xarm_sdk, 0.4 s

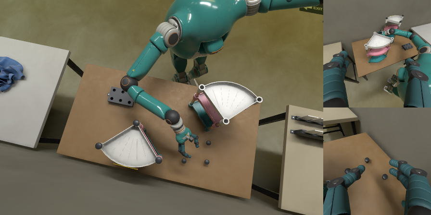R 638 -352 195, 80 17 -58, 33 -93 18, 55, tips 0 -37 146, 12 36 147, -12 36 147. L 325 186 638, 41 -70 -58, -86 -51 0, 126, tips 0 75 145, 12 -74 147, -12 -74 147. Base. Camera 568 -493 1208, -20 8 -98, 40 92 -1
right.set_servo_cartesian([638.2, -352.5, 195.4, 162.7, -52.6, 33.6])
right.set_gripper_position(373)
right.move_thumb(0.0, -36.7, 145.6)
right.move_index(11.5, 35.5, 146.6)
right.move_middle(-11.5, 36.0, 146.7)
left.set_servo_cartesian([324.9, 185.8, 637.6, -179.8, -54.6, -59.8])
left.set_gripper_position(850)
left.move_thumb(0.0, 75.1, 145.4)
left.move_index(11.5, -74.1, 146.5)
left.move_middle(-11.5, -74.1, 146.5)
base.move(0.0, 0.0, 0.0)

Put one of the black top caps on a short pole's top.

right.set_servo_cartesian([660.0, -388.3, 105.4, 159.2, -51.9, 31.3])
right.set_gripper_position(371)
right.move_thumb(0.0, -36.5, 145.3)
right.move_index(11.5, 34.7, 146.8)
right.move_middle(-11.5, 35.7, 146.8)
left.set_servo_cartesian([325.0, 186.1, 637.6, -179.8, -54.6, -59.8])
base.move(0.0, 0.2, 0.0)
